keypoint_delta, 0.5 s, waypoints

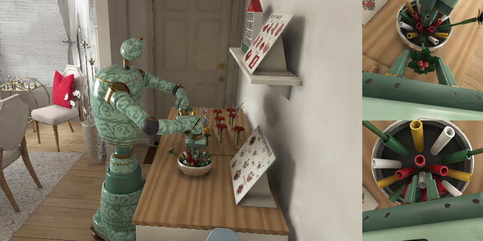R 97 786 1502, 0 100 0, -99 0 12, 15. L 55 711 1656, 18 72 -67, -96 -1 -26, 55. Base. Camera 1691, 1 35 94, 100 -2 0

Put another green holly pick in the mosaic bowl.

R499503500485501502515501499 L503510491504500501495500499 B500500500
